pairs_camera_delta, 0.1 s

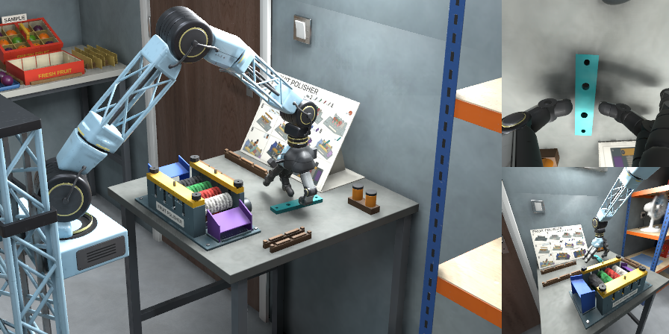R 136 95 2484, 0 92 39, -50 -34 80, 41, tips 0 -33 158, 30 125 157, 0 32 160, -30 124 157. Base. Camera 1104, 0 -92 -40

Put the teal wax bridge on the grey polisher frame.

position x=+0 y=+0 z=+0 grip=+4 thumb thumb_x=+0 thumb_y=-2 thumb_z=+0 index index_x=+0 index_y=+0 index_z=+0 middle middle_x=+0 middle_y=+1 middle_z=+0 ring ring_x=+0 ring_y=+1 ring_z=+0 | base forward=+0 left=+0 turn_left=+0.0
